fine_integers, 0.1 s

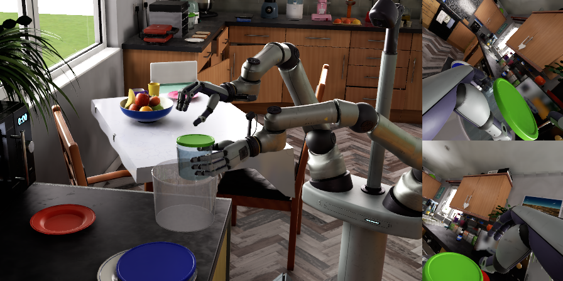R 672 -314 313, 80 -7 -59, 54 -33 77, 46, tips 17 15 137, 25 77 138, 6 78 138, -14 77 134. L 704 -249 201, 51 -84 -20, -85 -52 2, 98, tips 17 7 137, 28 -108 138, 6 -106 138, -16 -102 134. Camera 1935 789 846, -73 -59 -35, -63 77 1
67179,-31420,31288,19675,13452,9341,4623,1669,1492,13725,2478,7692,13814,550,7836,13823,-1415,7746,13385,70393,-24943,20074,17872,-9754,14456,9750,1687,717,13714,2772,-10784,13777,550,-10583,13784,-1641,-10239,13359

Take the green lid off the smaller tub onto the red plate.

66370,-32669,31110,18324,14433,9292,3347,1670,2536,13726,2394,7267,13813,550,7387,13819,-1418,7383,13385,70397,-24937,20082,17873,-9748,14459,8243,1873,-3497,13911,2585,-8026,13892,550,-9122,13769,-1744,-9773,13384
